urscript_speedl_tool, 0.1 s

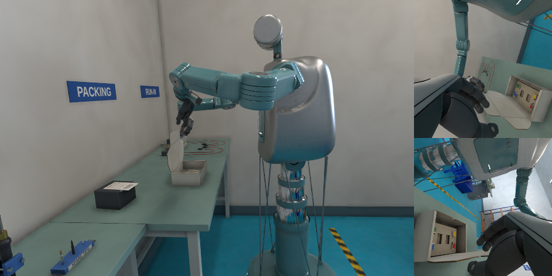R -142 209 1377, -33 81 -48, 61 -21 -76, 30, tips 15 24 124, 21 69 125, 4 69 125. L -108 95 993, -42 85 31, -37 15 -92, 30, tips 15 -24 124, 21 -69 125, 4 -69 125. Base. Camera 421, -1 17 98, 100 6 0

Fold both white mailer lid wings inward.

speedl(in_tool([0.000, -0.007, 0.001, 0.00, 0.00, 0.00]), a=5) # right
rq_move(175) # right
set_thumb([0.000, 0.000, 0.000]) # right
set_index([0.000, 0.000, 0.000]) # right
set_middle([0.000, 0.000, 0.000]) # right
speedl(in_tool([-0.106, -0.054, 0.184, 0.46, 0.04, 0.47]), a=5) # left
rq_move(175) # left
set_thumb([0.000, 0.000, 0.000]) # left
set_index([0.000, 0.000, 0.000]) # left
set_middle([0.000, 0.000, 0.000]) # left
set_base([0.000, 0.000, 0.00])
